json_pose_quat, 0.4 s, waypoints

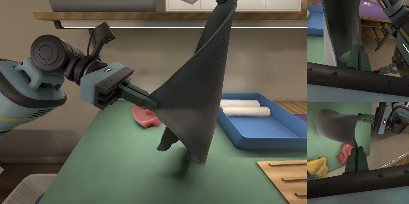R 486 -124 475, 0 53 -85, -17 83 53, 3. L 432 3 300, -24 -90 -37, -97 26 1, 3. Base. Head 0 33. Camera 233 0 433, 84 0 -54, 0 -100 0
{"right": {"position": [0.486, -0.124, 0.475], "rotation": [0.026, -0.082, 0.957, 0.277], "gripper": 0.003}, "left": {"position": [0.432, 0.003, 0.300], "rotation": [0.446, 0.506, -0.656, 0.339], "gripper": 0.003}, "base": [0.000, 0.000, 0.000], "head": [0.000, 0.575]}

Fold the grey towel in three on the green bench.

{"right": {"position": [0.494, -0.124, 0.471], "rotation": [-0.006, 0.058, 0.958, 0.282], "gripper": 0.000}, "left": {"position": [0.443, 0.026, 0.316], "rotation": [0.398, 0.537, -0.670, 0.325], "gripper": 0.004}, "head": [0.000, 0.578]}
